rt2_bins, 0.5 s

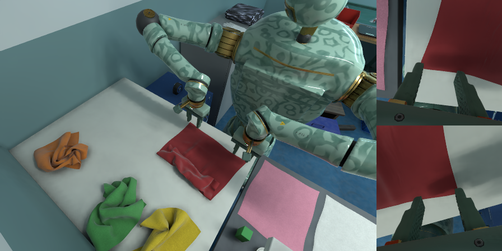R 362 -224 817, 0 0 -100, -12 -99 0, 44. L 390 17 821, 0 0 -100, -8 -100 0, 44. Base. Camera 773 7 1405, -51 -32 -79, -57 82 4

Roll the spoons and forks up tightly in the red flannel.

0 126 128 108 128 128 122 154 126 130 106 128 128 140 153 128 128 128
